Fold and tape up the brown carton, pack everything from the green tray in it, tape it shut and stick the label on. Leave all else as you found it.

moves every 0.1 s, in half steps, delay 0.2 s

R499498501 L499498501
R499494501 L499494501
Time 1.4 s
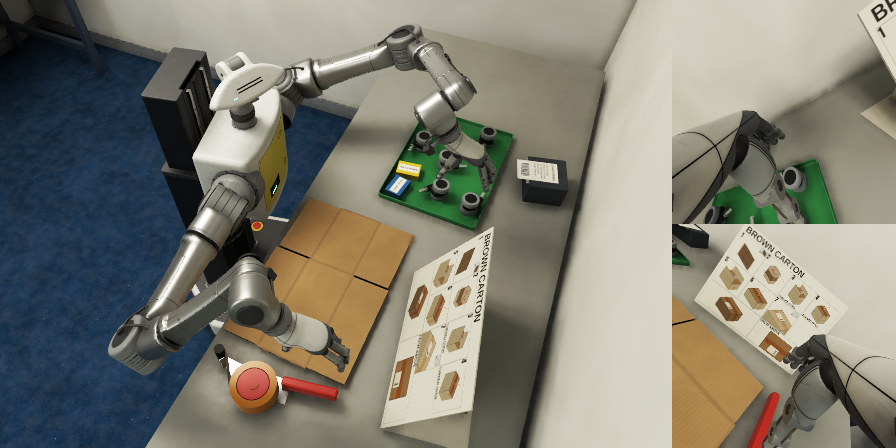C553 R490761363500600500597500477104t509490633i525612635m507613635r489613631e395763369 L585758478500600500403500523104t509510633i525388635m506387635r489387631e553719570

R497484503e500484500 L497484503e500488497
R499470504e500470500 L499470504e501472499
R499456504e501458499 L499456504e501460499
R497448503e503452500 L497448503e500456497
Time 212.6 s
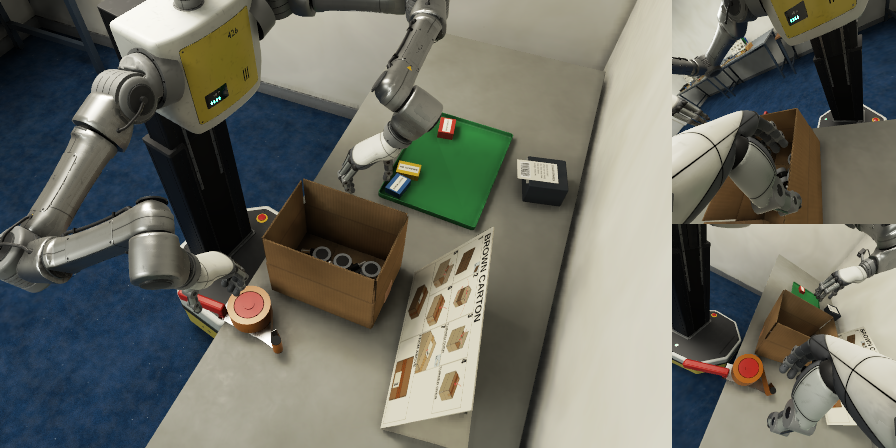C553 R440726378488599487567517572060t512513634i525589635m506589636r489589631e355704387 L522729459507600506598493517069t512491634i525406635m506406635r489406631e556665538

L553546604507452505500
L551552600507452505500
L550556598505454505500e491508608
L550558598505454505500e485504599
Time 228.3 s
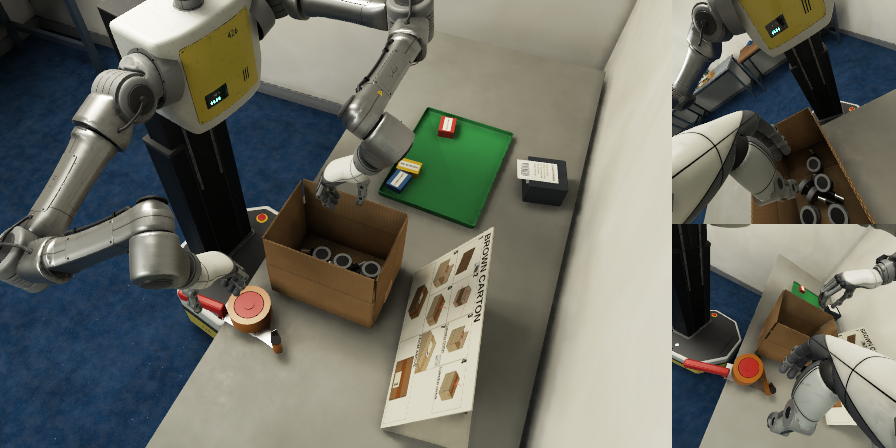C553 R440726378488598487567518572060t512513634i525589635m506589636r489589631e355704387 L508724437511599497596489474038t514476634i524422635m507422635r489422631e541660509

hold
L503500505
hold
hold
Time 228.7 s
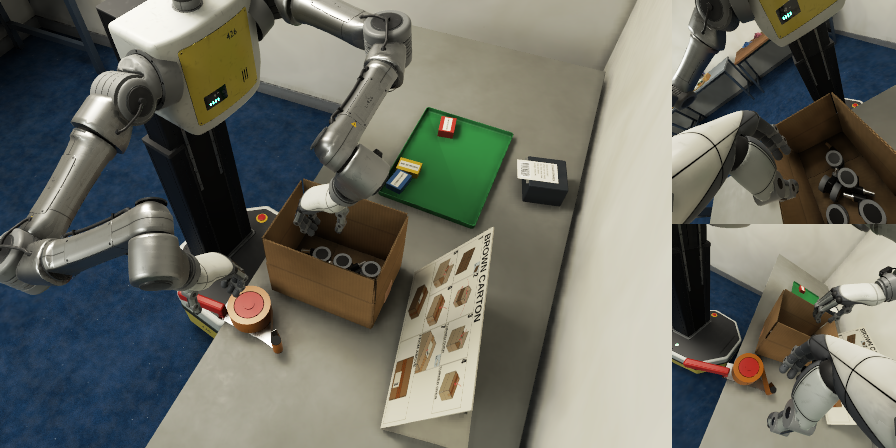C553 R440726378488598487567517572060t512513634i525589635m506589636r489589631e355704387 L497728422511599497594488469038t514476634i524422635m507422635r489422631e531664497

hold
L528500547500488500500t499503500i500496500m500497500r500496500
L558502594500474500500t499507500i500493500m500493500r500493500e583490598
L570502616498466500500t498510500i500490500m500490500r500490500e587482619
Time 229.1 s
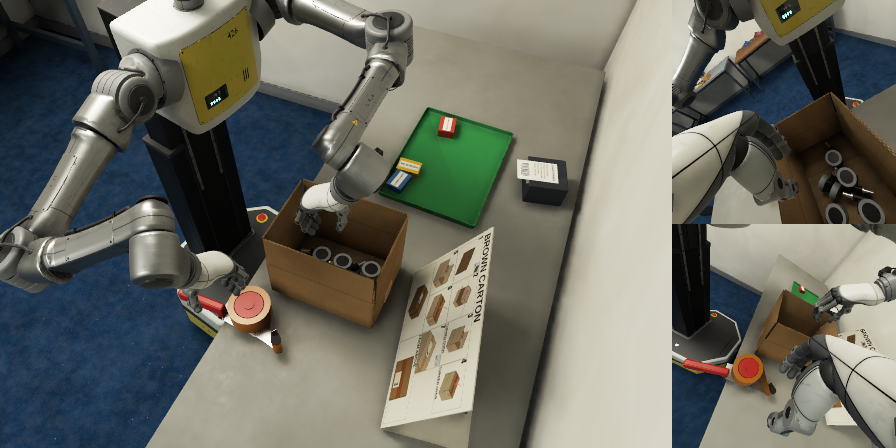C553 R440726378488598487567517572060t512513634i525589635m506589636r489589631e355704387 L497728422512599496594488469038t514476634i524422635m507422635r489422631e531664497

L568504617500462502500t498511499i500490500m500489500r500490500e574486624
L562506614500460502500t499509499i500491500m500491500r500491500e562490626
L557508611502458502500t499506500e551490633
L557514611502456502500e539490635
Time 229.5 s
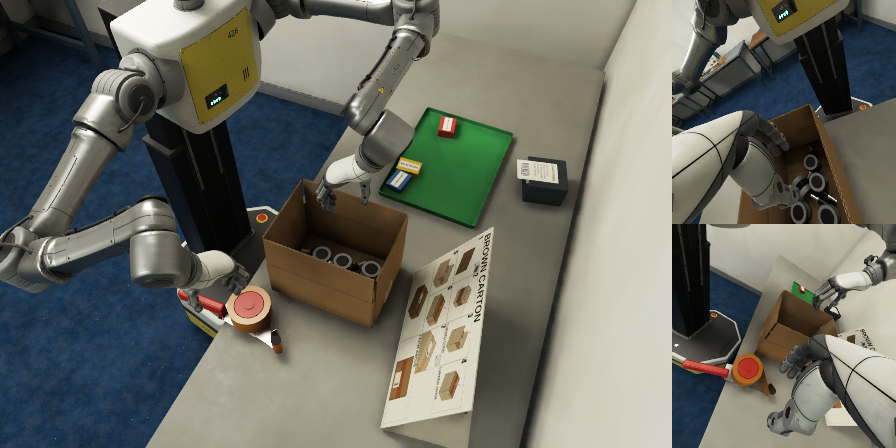C553 R441726379488598487567517572060t512513634i525589635m506589636r489589631e355704387 L511729444512599498599487492059t513486634i524412635m507412635r489411631e549660522

L557518613500454500500e528490639
L556526615500452500500e517496637
L555532611502454502500e507502627
L554540605502454502500e498504623
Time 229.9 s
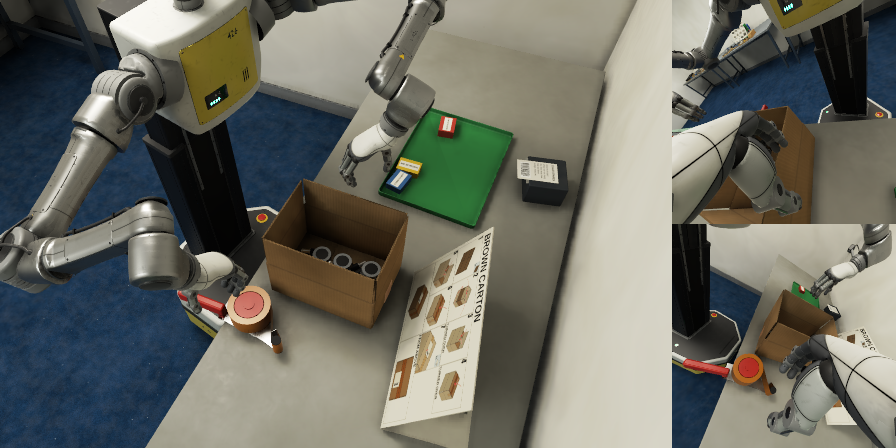C553 R440726378488599488567517572060t512513634i525589635m506589636r489589631e355704387 L523732468512599502596488525070t512492634i524407635m507406635r489406631e558657553

L553548602500454500500e489508618
L555554599500454500500e483512607
L554558597500456500500e479516598
L554562595500458500500e477518586
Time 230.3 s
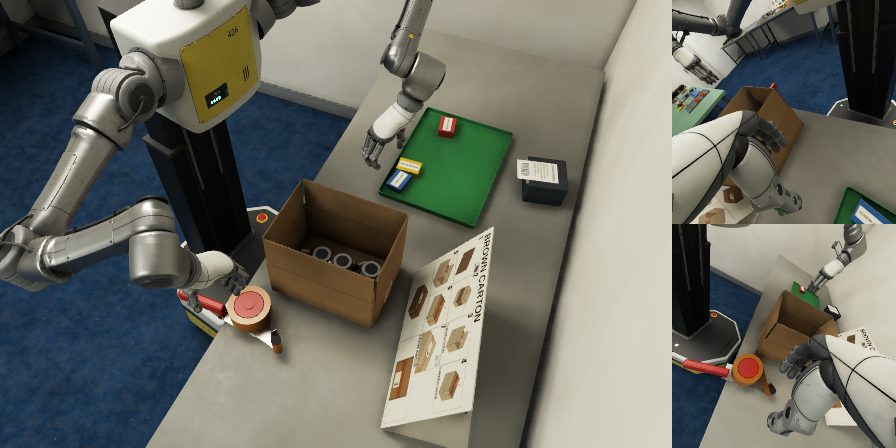C553 R440726378488598487567517572060t512513634i525589635m506589636r489589631e355704387 L535741491510599507581488557070t512492634i524407635m507406635r489406631e557657581

L553568591500460500500e475516578
L552574587502462498500e478520562
L549580580502466498500e483524546
L542592567500474498500e491536528
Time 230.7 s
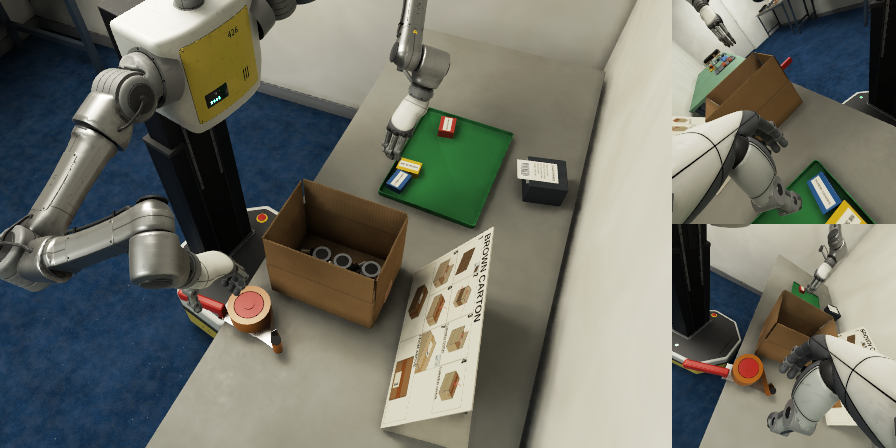C553 R440726378488598487567517572060t512513634i525589635m506589636r489589631e355704387 L547755512506599509558489580070t512492634i524406635m507406635r489406631e552661602

L533594553500484498500e500542510
L516562531e505528495
L504520509e503510495
hold
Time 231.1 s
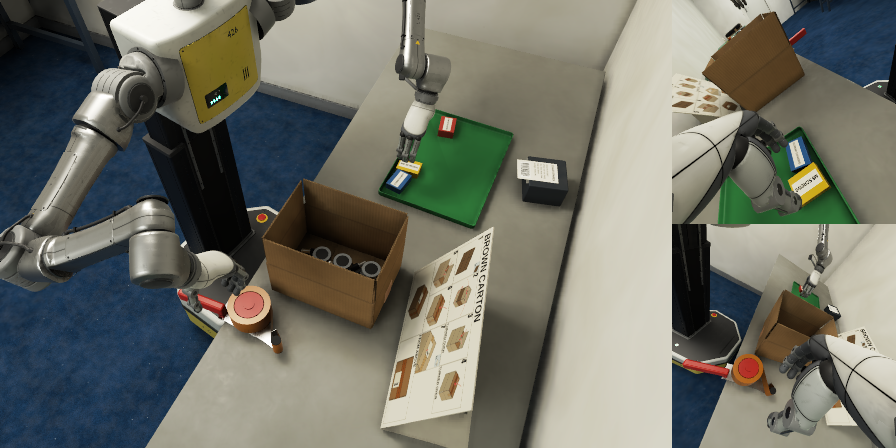C553 R440726378488598487567517572060t512513634i525589635m506589636r489589631e355704387 L556775526504599511541488591070t512492634i524406635m507406635r489406631e549668609

L496496501500500500500
hold
hold
L498532498500496500500
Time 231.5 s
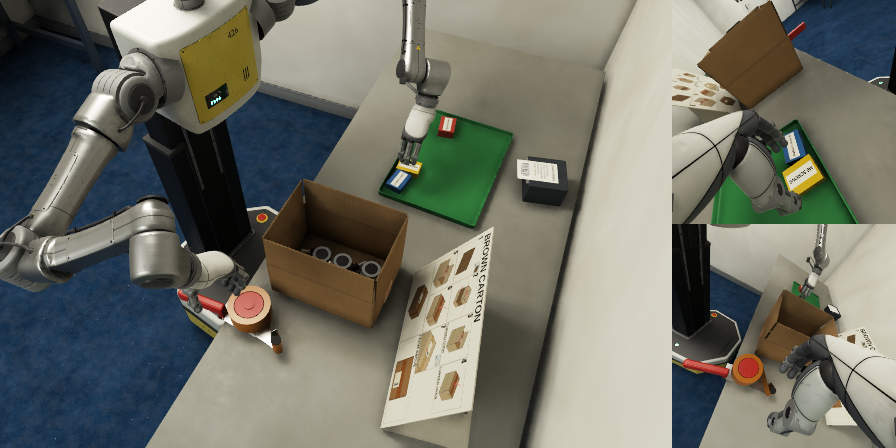C553 R440726378488598487567517572060t512513634i525589635m506589636r489589631e355704387 L557777528505599511540488591070t512492634i524406635m507406635r489406631e549669609

L496564499500494500500
L496566499500496498500
L498554500500498498500
L498544502
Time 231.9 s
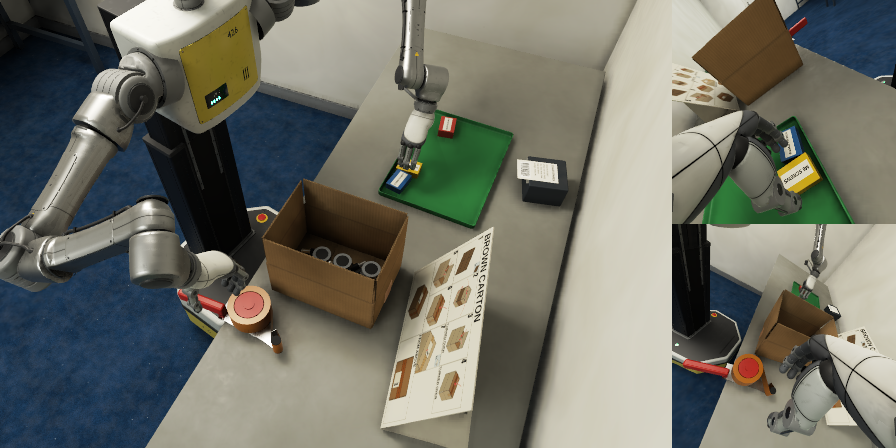C553 R440726378488598487567517572060t512513634i525589635m506589636r489589631e355704387 L557784527504599511538488592070t512492634i524406635m507406635r489406631e551673607

L499536506
L500538508i500497501
Li501495502m500494502
Li501493502
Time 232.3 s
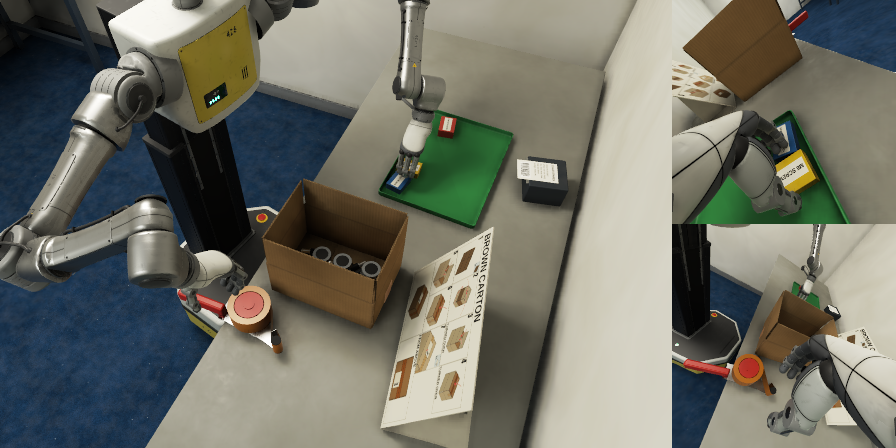C553 R440726378488598487567517572060t512513634i525589635m506589636r489589631e355704387 L556791526504600509537490592067t512492634i524410634m507410634r489406631e551678605

Li501491502m500491502
Lt500499500i501500502m500499502r500502500
Lt501496500i501504501m500504501r500505500
Lt501492500i500505501m500507501r500509500
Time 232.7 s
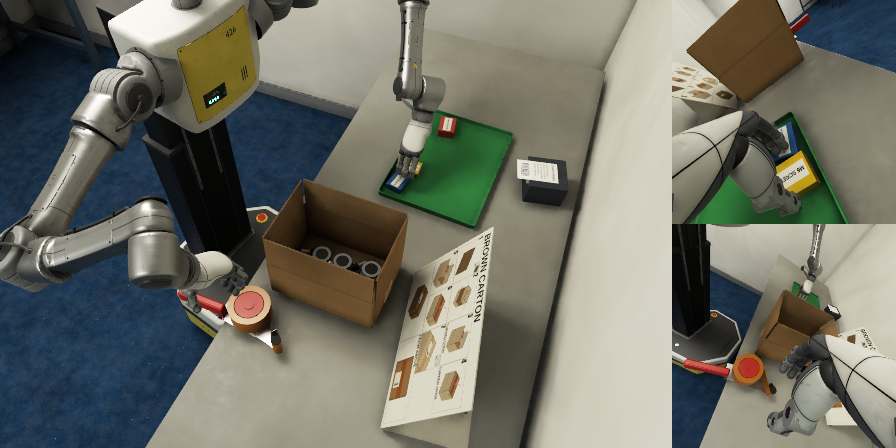C553 R440726378488598487567517572060t512513634i525589635m506589636r489589631e356705387 L556791526503600506537493593064t512492634i524413634m506412634r489406631e551678605

Lt502490500i500504501m500504501r500510500
Lt502489500i500504501m500504501r500511500
Lt501495500r500505500
Lt501496500m500504501r500504500
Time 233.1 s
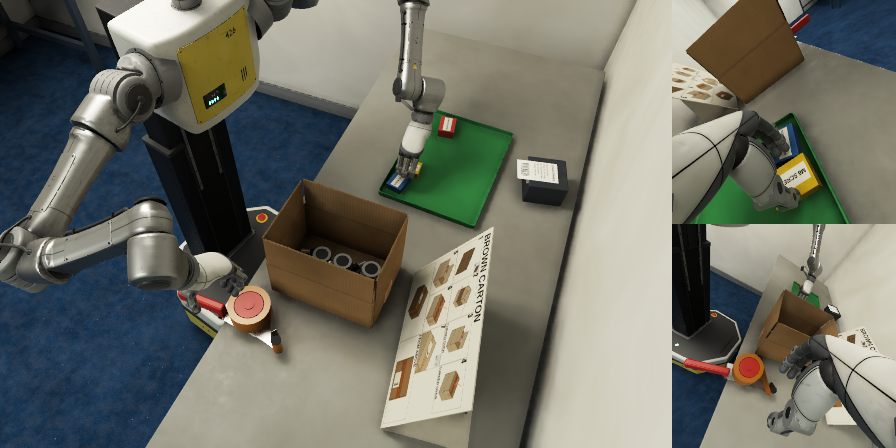C553 R440726378488599487567517572060t512513634i525589635m506589636r489589631e356704387 L556791524503600506537493592052t513485634i525418634m507417634r489415631e552679605

Lt501497500
hold
hold
Li500498501
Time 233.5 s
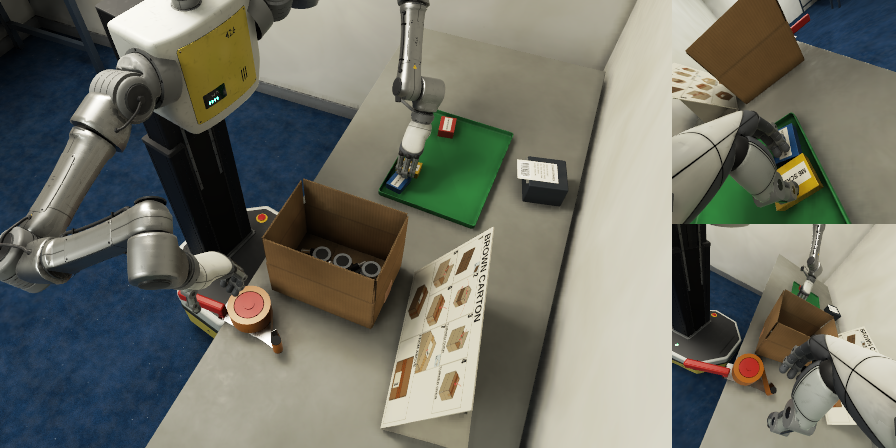C553 R440726378488598487567517572060t512513634i525589635m506589636r489589631e356704387 L556791524503600506537493592045t514478634i525418634m507417634r489422631e552679605

hold
Lm500504501
hold
Lt500497500i500501502m500499501
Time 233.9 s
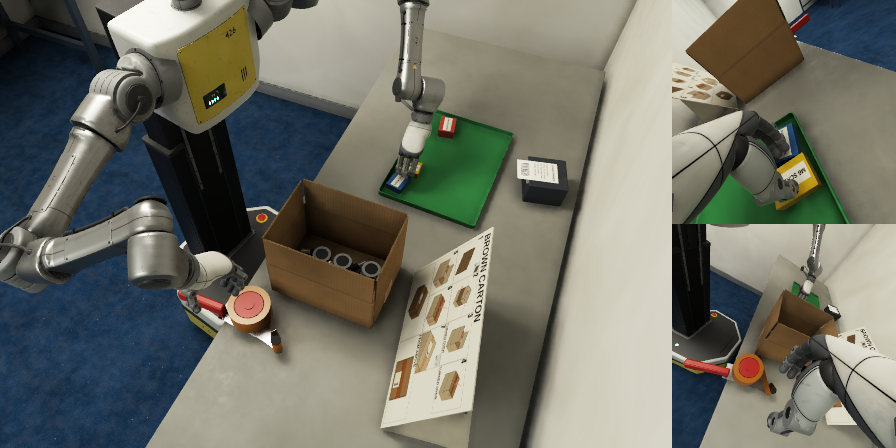C553 R440726378488598487567517572060t512513634i525589635m506589636r489589631e356704387 L556791525503600506537493592043t514477634i525416634m507418634r489422631e552679605

Lt500493499i500503501m500500501
Lt501488498i500506501m500502500
Lt501489498i500508501m500503500
Lt500493498
Lt499497499i500508500m500503500
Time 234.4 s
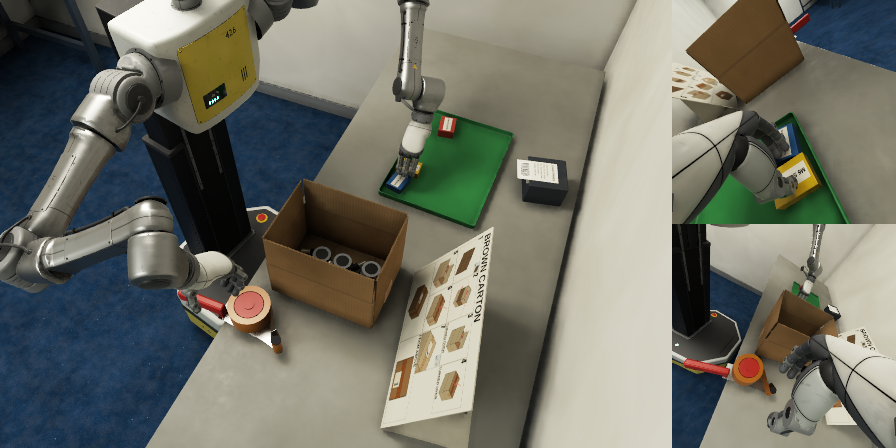C553 R440726378488598487567517572060t512513634i525589635m506589636r489589631e356704387 L556791525503600506537493593036t515470633i525416634m507420634r489422631e552679605

L507528523t498512502i500506501m500501501
Re500498500 L507510523i500508501e503494493
L506486521i500509502
L504452511507506496500i500510501
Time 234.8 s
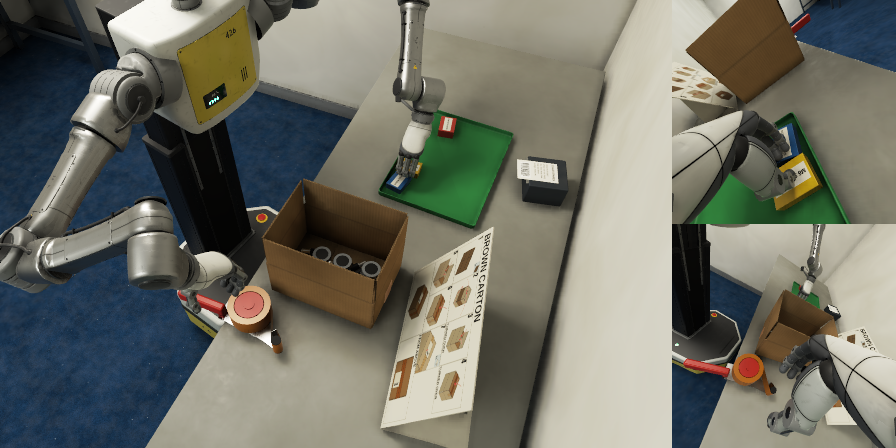C553 R440726378488599487567517572060t512513634i525589635m506589636r489589631e356704387 L556791525503600507537493593027t516463632i525417634m507423634r489422631e552679605

L497416495504510497500i500502500
L482396469502520498500t500501500i500498500
L473394444502532500500i500497500e509456474
L467402427502538500500e518462449
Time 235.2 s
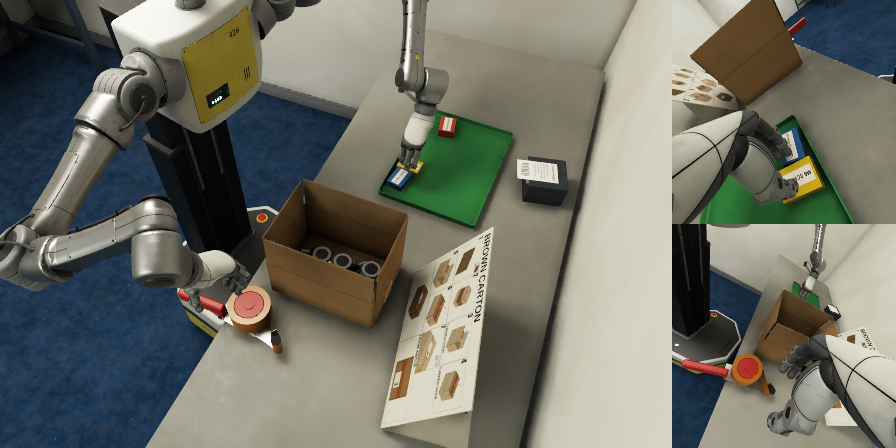C553 R441726378488598487567518572060t512513634i525589635m506589636r489589631e355704387 L557784527504599510539489591035t514475634i525426636m507423635r489422631e550672608

L460414414500542502500
L455420407500544502500i500499500
L452426406500546502500
L450432404500548500500e525490393
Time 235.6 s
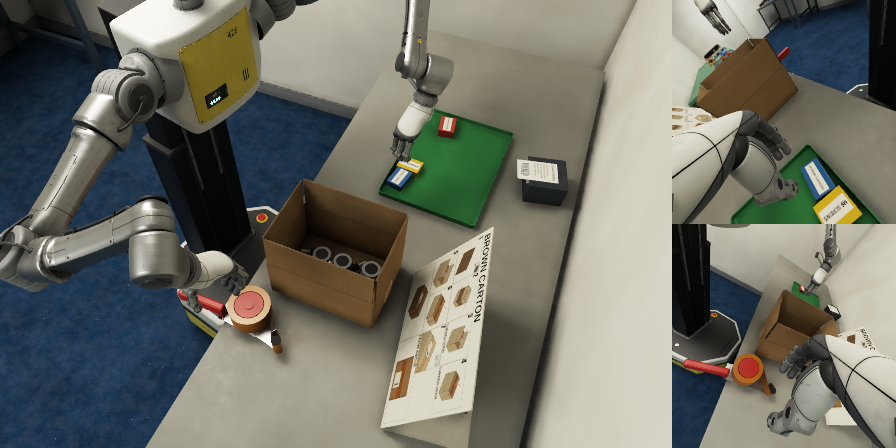C553 R440726378488598487567518572060t512513634i525589635m506589636r489589631e355704387 L550761512508599509563488577037t514476634i525423636m507423635r489422631e553664599

L448436402500550500500e520488388
L448438402500550500500e513488381
L446442403500548502500e506494376
L444446403500548502500e497494372
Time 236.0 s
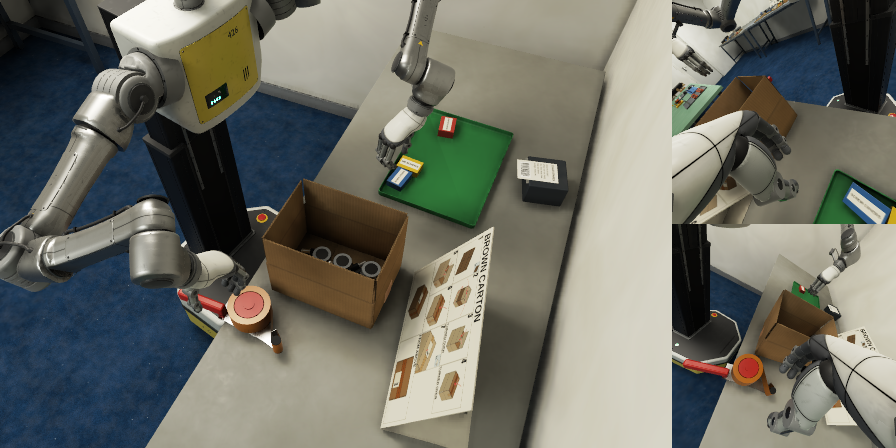C553 R440726378488598487567518572060t512513634i525589635m506589636r489589631e355704387 L540746490511599506586487549038t514476634i525422636m507423635r489422631e558661578

L440450404500548500500e488498368
L438454404498546500500e478500370
L438454402498544500500e467498368
L436460403500542500500e455498368
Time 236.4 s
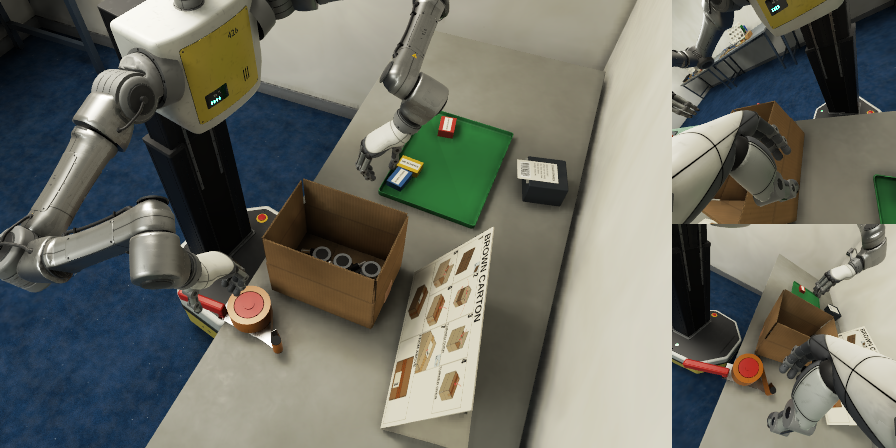C553 R440726378488598487567518572060t512513634i525589635m506589636r489589631e355704387 L528734468512599502598488514038t514476634i525422636m507423635r489422631e558659551

L434468403500538500500e445502370
L429478402498534500500e436508374
L429488402498528498500e427514380
L430512406498516498500e423524389
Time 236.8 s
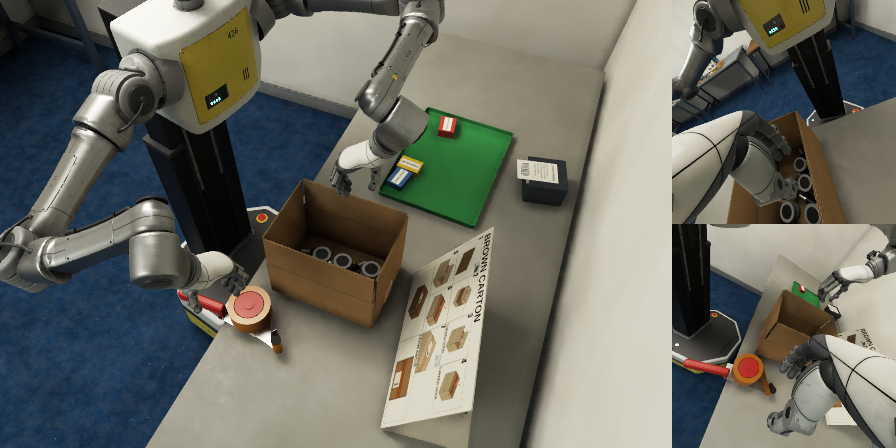C553 R440726378488598487567518572060t512513634i525589635m506589636r489589631e355704387 L514725446511599499598489482038t514476634i525422636m507423635r489422631e548658522

L436526417498506498500e426530407
L462522453e452520442
L489508486e482508481
Le497504495
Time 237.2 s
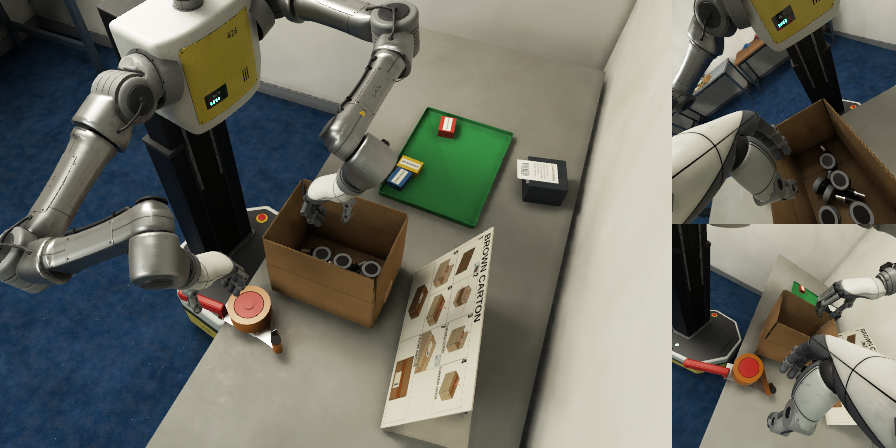C553 R440726378488598487567518572060t512513634i525589635m506589636r489589631e355704387 L498727424511599497594488468038t514476634i525422636m507423635r489422631e532662499

L504498507
hold
hold
hold
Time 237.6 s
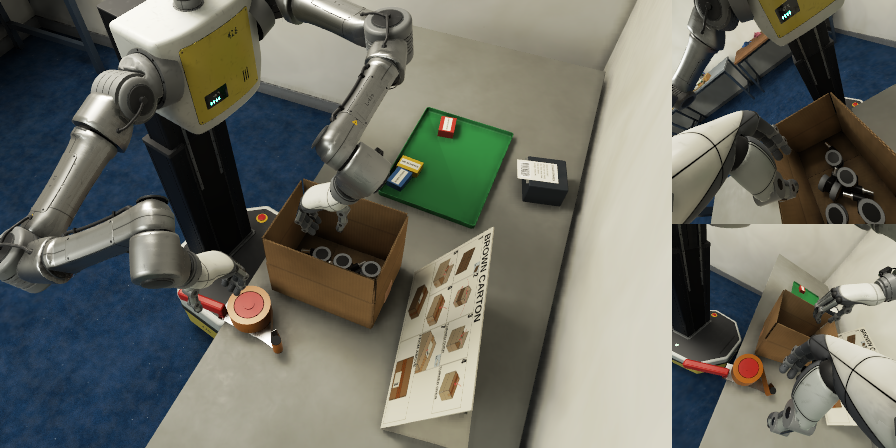C553 R441726378488598487567518572060t512513634i525589635m506589636r489589631e355704387 L497728422511599496594488469038t514476634i525422636m507423635r489422631e531662497

hold
L501500506
hold
hold
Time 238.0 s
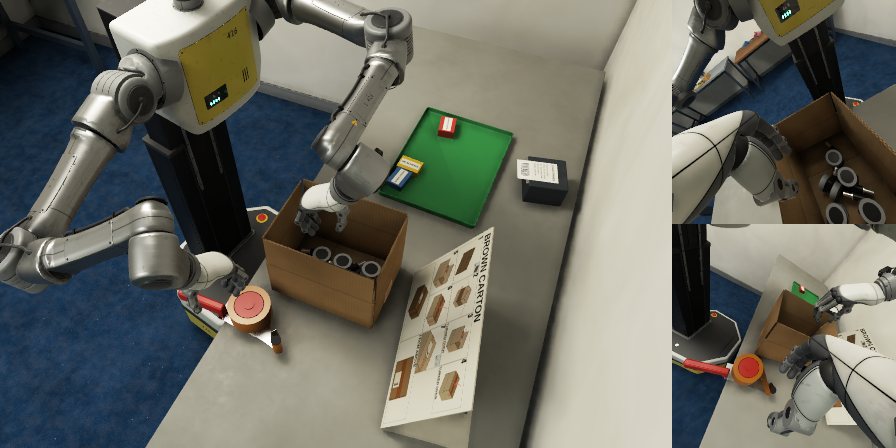C553 R440726378488598487567517572060t512513634i525589635m506589636r489589631e355704387 L497728422512599496594488469038t514476634i525422636m507423635r489422631e531662497

L499498504
L514498528500502500500t500503500i500497500m500497500r500497500
L543500573498504502500t499506500i500494500m500493500r500493500
L564504605495506505500t499509500i500491500m500490500r500490500e578504595
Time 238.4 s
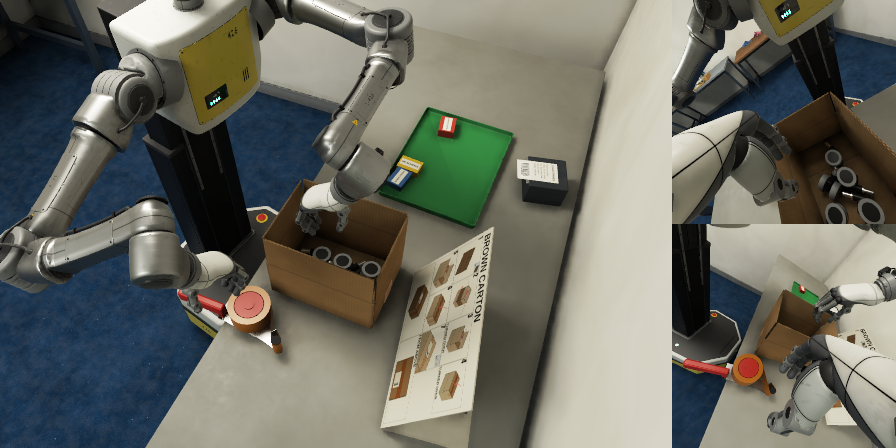C553 R440726378488598487567517572060t512513634i525589635m506589636r489589631e355704387 L497728422512599496594488469038t514476634i525422636m507423635r489422631e531663497

L571504618495508505500t498511500i500490500m500489500r500489500e574500604
L564506618497510505500t498510500i500490500m500490500r500490500e562502604
L560512615497510505500m500494500e554510605
L557518613497510505500e546514607
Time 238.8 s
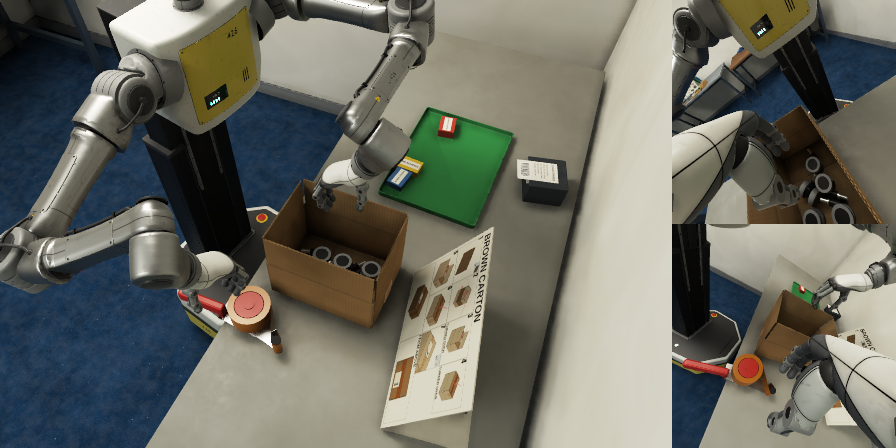C553 R440726378488598487567517572060t512513634i525589635m506589636r489589631e355704387 L507729438510599493593489466053t513484634i525414636m507414635r489413631e546662516

L556524615497512505500e536512609
L556534615495512505500e529520606
L557544611495510507500e522528602
L556552607495510507500e515530595
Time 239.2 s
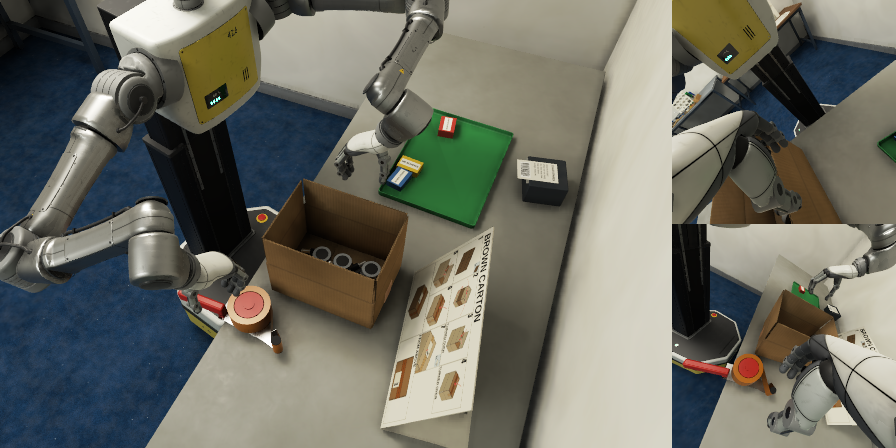C553 R440726378488599488567517572060t512513634i525589635m506589636r489589631e355704387 L522733466505599488590490458069t512492634i525406636m507406635r489406631e556664541

L555560603497512505500e508528588
L557564599496512503500
L554570595496510503500
L553576591497508505500
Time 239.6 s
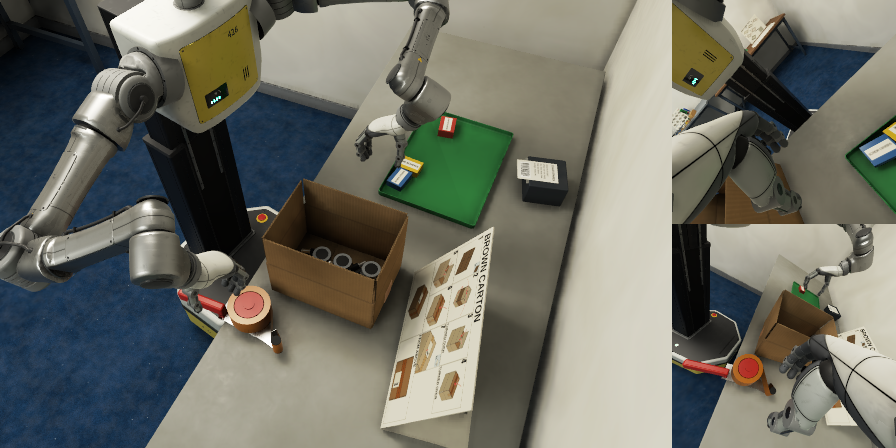C553 R440726378488598487567517572060t512513634i525589635m506589636r489589631e355704387 L532743486500599484587492452069t512492634i525406636m507406635r489405631e560669564

L552580585497508505500e495532554
L548590576496508503500e493536538
L537600562496506501500e494548522
L522584540
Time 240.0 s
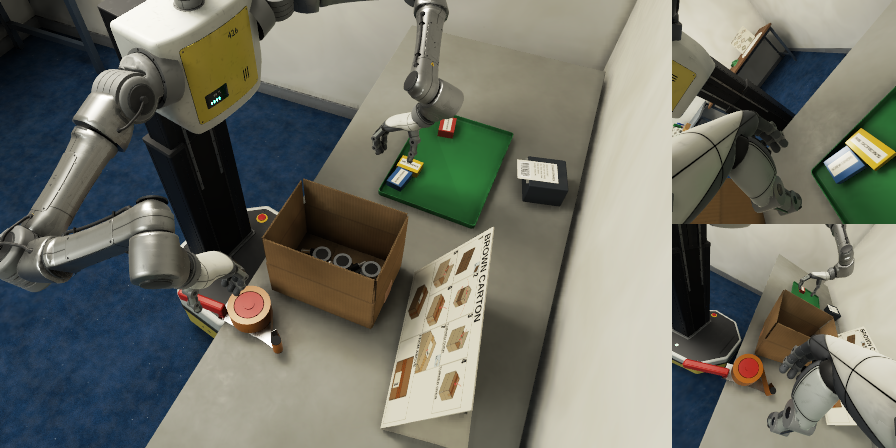C553 R440726378488598487567517572060t512513634i525589635m506589636r489589631e355704387 L545761508494598480584494445069t512492634i525406636m507406635r489405631e559677580

L510540518
L501506504
hold
hold
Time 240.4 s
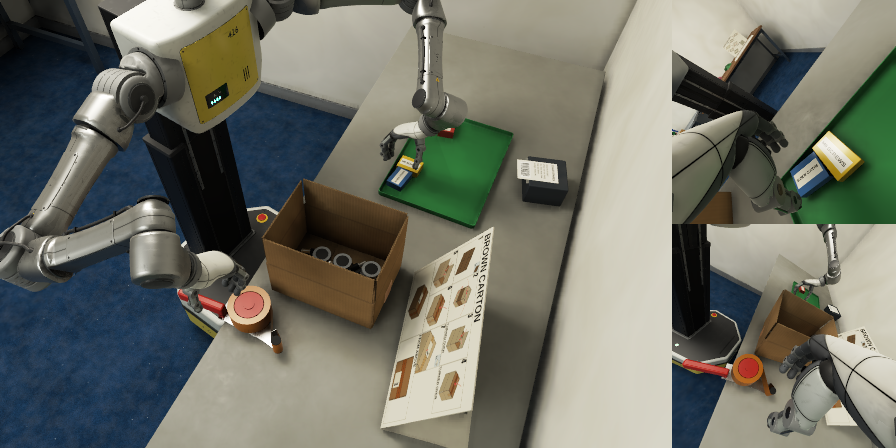C553 R441726378488598487567517572060t512513634i525589635m506589636r489589631e355704387 L551778518493597479582494443069t512492634i525406636m507406635r489405631e558684584

hold
L500524492509500494500
L501548485518500488500
L500552490514500489500
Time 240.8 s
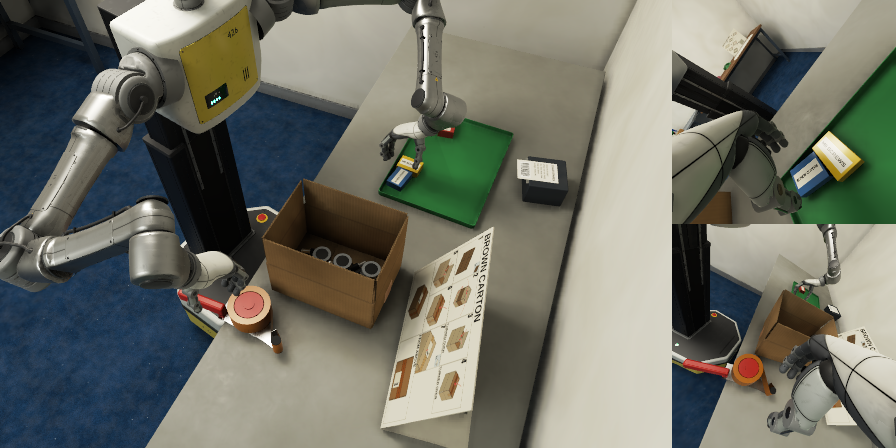C553 R440726378488598487567517572060t512513634i525589635m506589636r489589631e355704387 L551777517494598479582493443069t512492634i525406636m507406635r489405631e558684584

L500542498
L499536504
L501528504
L507516496
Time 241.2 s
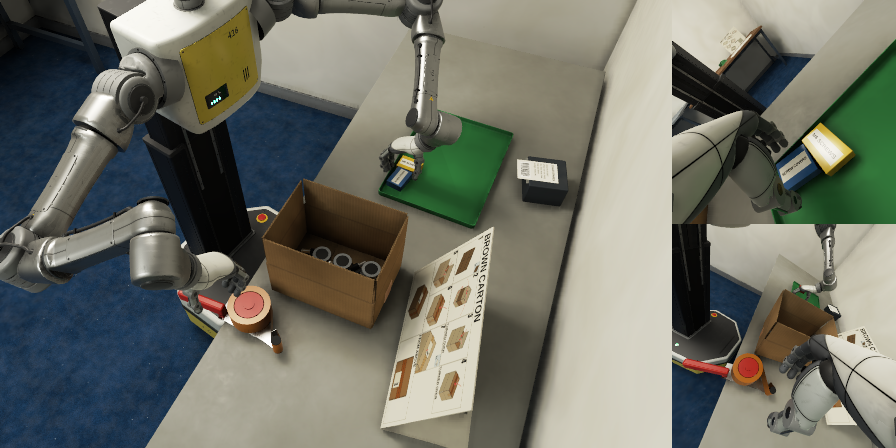C553 R441726378488598487567517572060t512513634i525589635m506589636r489589631e355704387 L552787515499599488582494443069t512492634i525406636m507406635r489405631e558691577

L512506489
L513504491
L509508496
L504514499
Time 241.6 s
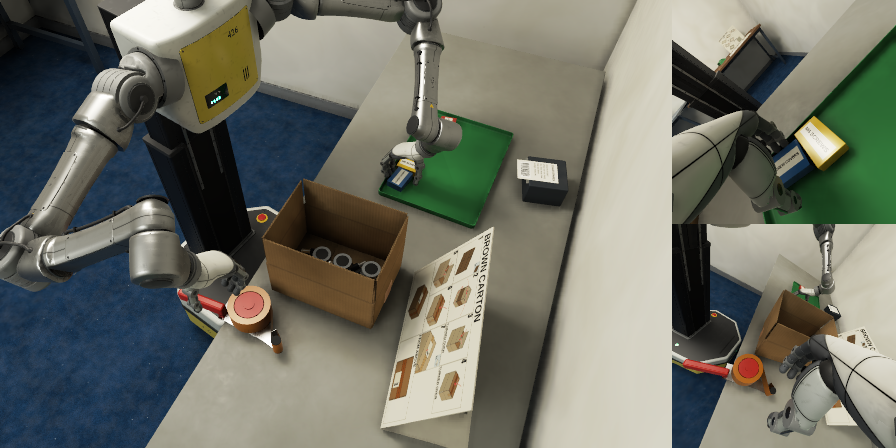C553 R440726378488598487567518572060t512513634i525589635m506589636r489589631e355704387 L553792514499599487582493443069t512492634i525406636m507406635r489405631e558694574

L500516500e499508486
L498510502
hold
hold
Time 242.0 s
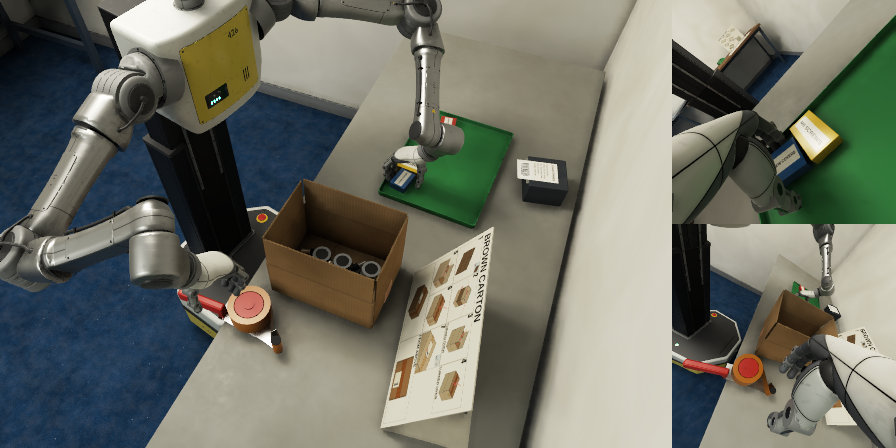C553 R440726378488598487567517572060t512513634i525589635m506589636r489589631e355704387 L555795514499599488582493443069t512492634i525406636m507407635r489405631e558696572

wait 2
Lt501496500i500502500m500504500r500504500
Lt501493500i500505500m500507500r500507500
Lt502490500i500508500m500510500r500510500
Lt502490500i500510500m500511500r500510500
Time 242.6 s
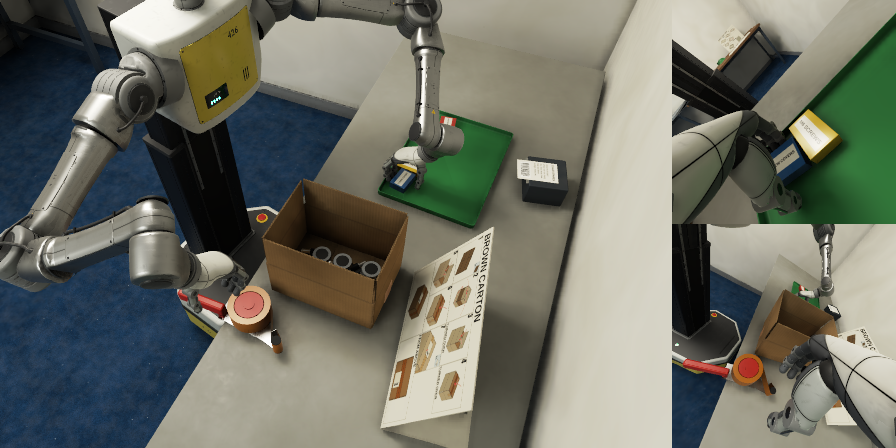C553 R440726378488598487567517572060t512513634i525589635m506589636r489589631e355704387 L554795514499599488582493443068t512491634i525407636m507407635r489406631e558696572

Lt501491500i500511500m500505500r500505500
Lt500502500i500505500r500505500
Lt500499499i500502499m500502499r500506500
Lt500493499i500503499m500503499
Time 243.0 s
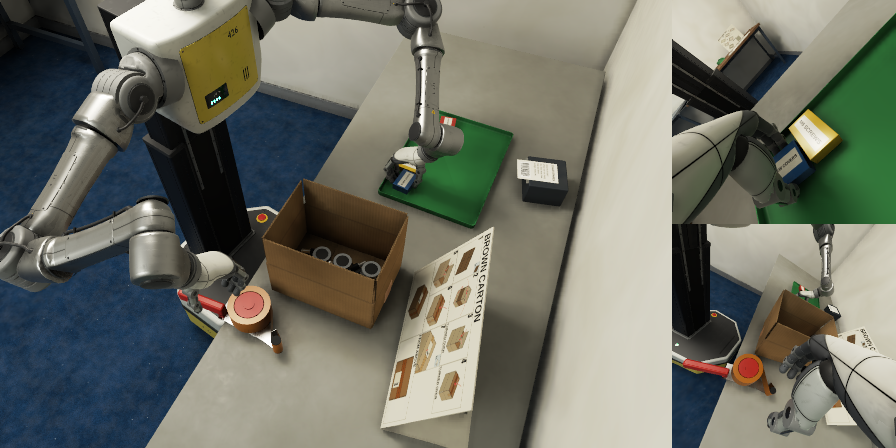C553 R440726378488598487567517572060t512513634i525589635m506589636r489589631e355704387 L554796514500599488582493443048t513481634i525416636m507418636r489417631e558696572

Lt501486498i500505499m500504499r500501500
Lt501485498r500501500
L500486502t501486498i499507499m500504499
L500464502t501487498m500505499
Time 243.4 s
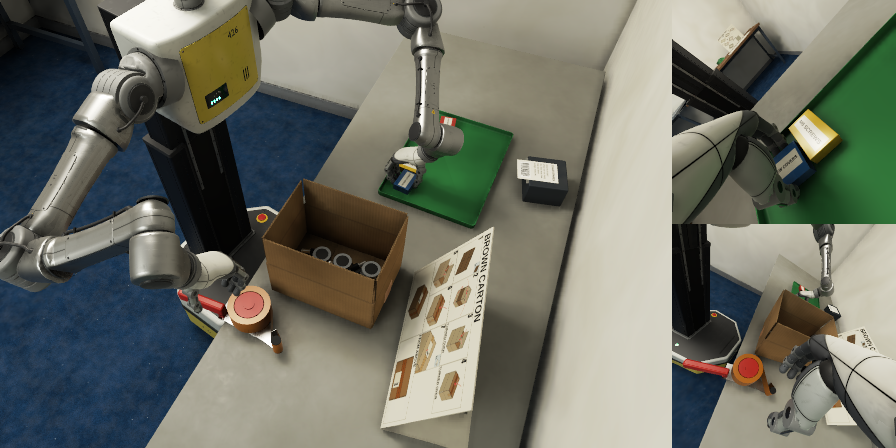C553 R440726378488598487567517572060t512513634i525589635m506589636r489589631e355704387 L555796514500599487582493443047t513482634i525419635m507419635r489421632e558696572

L498438500t501487498r500503499
L493418497t501487498
L487402484t501487498e507446503
L474394462500504502500t501487498r500502500e508442478
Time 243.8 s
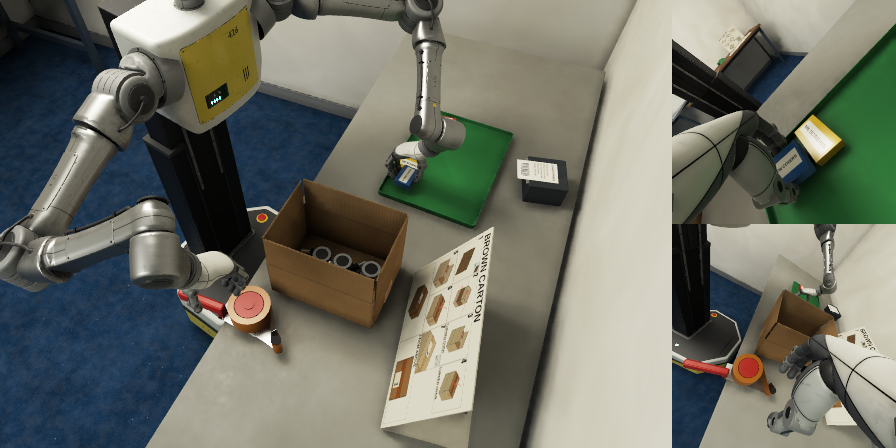C553 R440726378488598487567517572060t512513634i525589635m506589636r489589631e355704387 L555788513500599487582493443046t513481634i525419635m507419635r489420632e558692574

L462394442500510502500t501487498
L453400430500512500500t501487498
L447408421500512500500t501487498
L443416418500512502500t501487498e500466416
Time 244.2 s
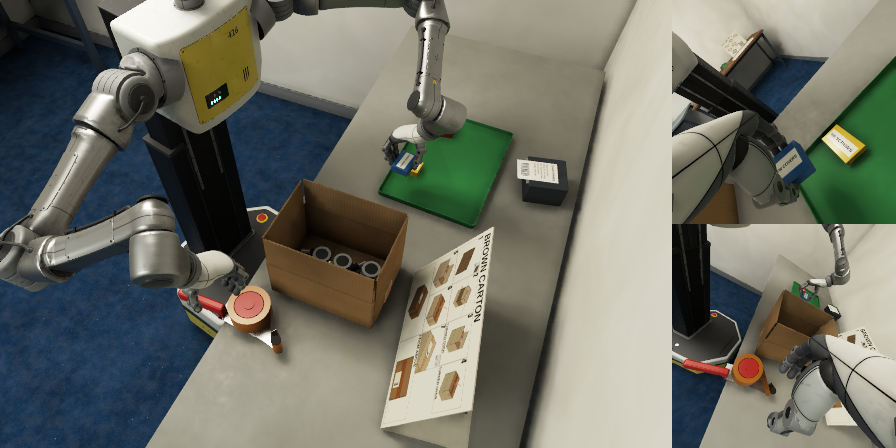C553 R440726378488598487567518572060t512513634i525589635m506589636r489589631e355704387 L550766506499599487580493440046t513481634i525419635m507420635r489420632e560679572

L440422414500512502500t501487498
L438424415500512500500t501487498
L436428413500512500500t501487498e483470405
L434432413500512502500t501487498e476470403
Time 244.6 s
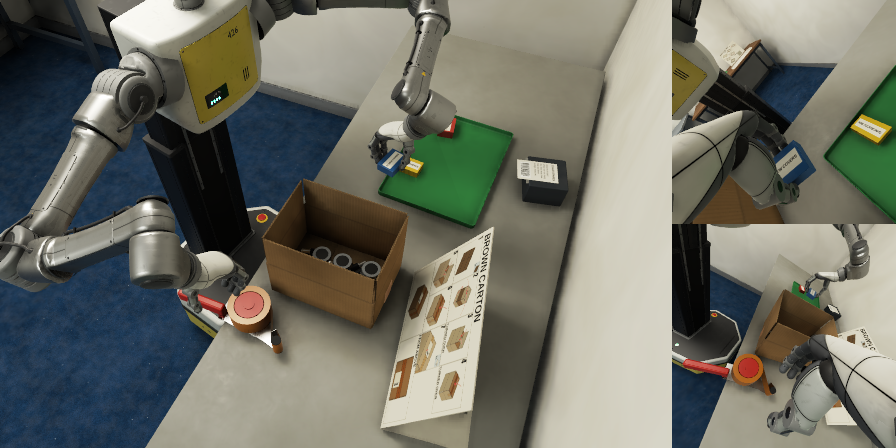C553 R440726378488598487567518572060t512513634i525589635m506589636r489589631e355704387 L538748488498599488574493433046t513481634i525419635m507420635r489420632e560672556

L429436412498512502500t501487498e470474400
L426442415498512500500t501487498r500503499e463476399
L422450414498512500500t501487498e457484398
L416458415498510500500t501487498e449488396
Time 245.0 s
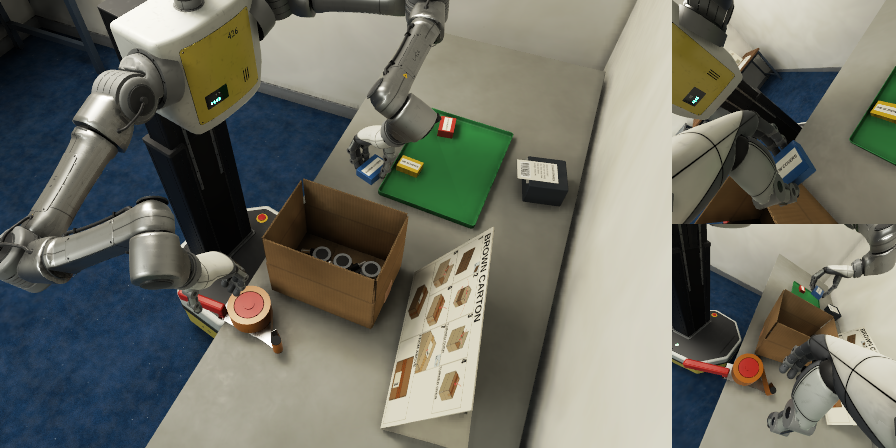C553 R440726378488598487567518572060t512513634i525589635m506589636r489589631e355704387 L523733468497599488567493426046t513481634i525419635m507420635r489421632e555665535

L411482420498508500500t501487498r500502500e443498401
L406514429t501487498e443516409
L425526452t501487498e456522435
L464514483498500500500t501487498e477510468
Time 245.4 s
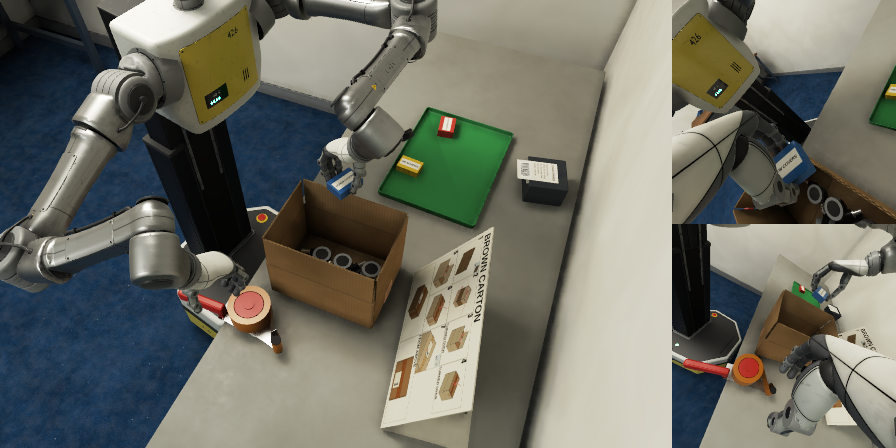C553 R440726378488598487567518572060t512513634i525589635m506589636r489589631e355704387 L505725448496599489561493421046t513481634i525419635m507420635r489421631e544662513

L494502501t501487498e494504491
Lt501487498
Lt501487498
Lt501487498r500503499
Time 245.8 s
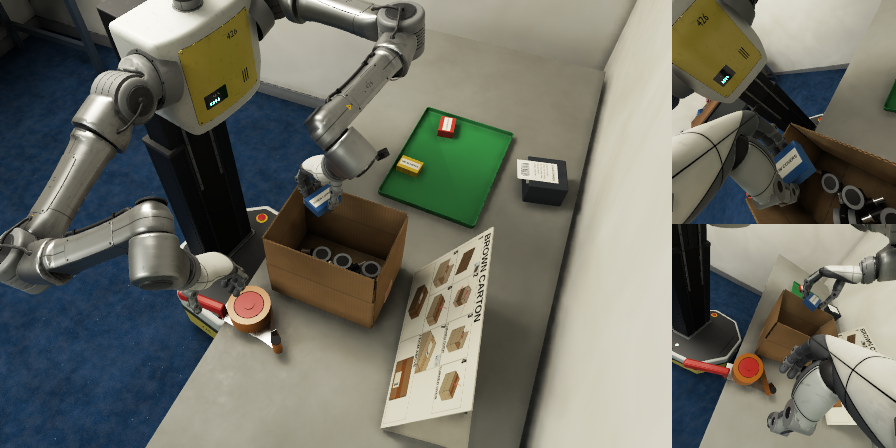C553 R440726378488598487567517572060t512513634i525589635m506589636r489589631e355704387 L495728441496599489561493421046t513481634i525419635m507420635r489421632e538664505

L498506502t501487498
L499546504t501487498
L501590506t501487498r500502500e498558492
L501610506t501487498e496566491
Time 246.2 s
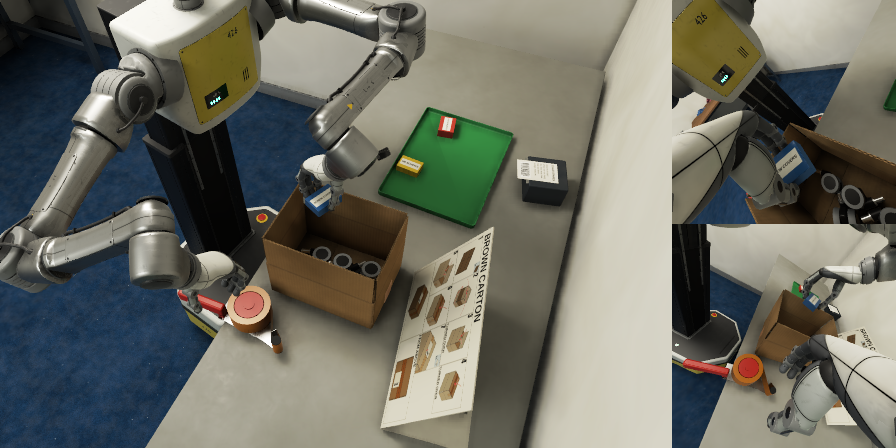C553 R440726378488598487567517572060t512513634i525589635m506589636r489589631e355704387 L495728442496599488561493421046t513481634i525419635m507420635r489421631e538664505

L499612504t500487498e492568491
L499612504t500487498e488570490
L499606504t500487498e483568487
L499592504t500487498r500503499e484560493
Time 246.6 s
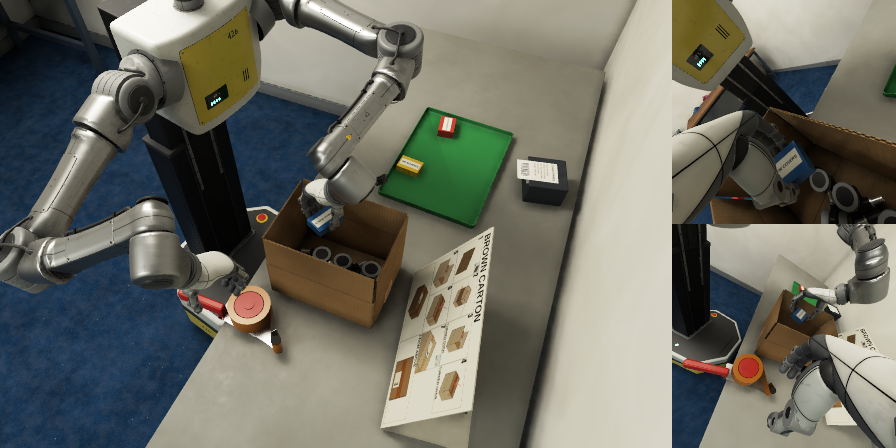C553 R440726378488598487567517572060t512513634i525589635m506589636r489589631e355704387 L495751442495599488561494421046t513481634i525419635m507420635r489421632e538678504

L499574504t500487498e484550491
L501556504t500487498
L498542502t500487498r500502499
L498534502t500487498
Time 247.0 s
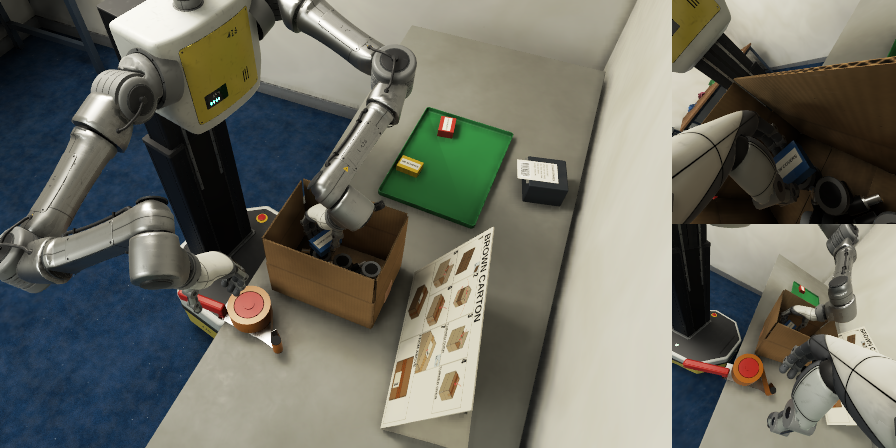C553 R440726378488598487567517572060t512513634i525589635m506589636r489589631e355704387 L495772442495599489561494421046t513481634i525419635m507420635r489421631e535690502

L500526502t500487498
L501514504t500487498r500501500
L499504504t500487498i500506499
Lt500487498
